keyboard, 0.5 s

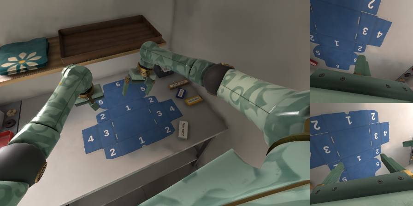R -89 529 488, -35 93 -16, -84 -38 -39, 110. L -269 533 409, -8 98 18, -91 0 -41, 0. Base. Camera 727, 0 78 62, 100 0 0

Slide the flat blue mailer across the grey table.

R> f43 L> f43
